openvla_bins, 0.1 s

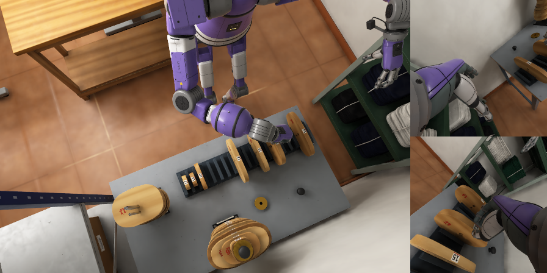R 298 17 1067, 10 46 88, 92 -38 9, 19, tips 15 30 124, 24 64 125, 6 64 125, -10 41 66. L 611 -237 945, 0 23 97, -28 -93 23, 96, tips 15 12 123, 21 -106 124, 4 -106 125, -13 -107 122. Base. Camera 1187, 0 -23 -97

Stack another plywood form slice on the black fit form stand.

128 129 132 128 128 128 33 128 129 128 128 127 128 128 126 128 128 128 128 128 128 128 128 128 128 255 128 128 128 128 128 128 128 128 128 128 128 128 128 128 128
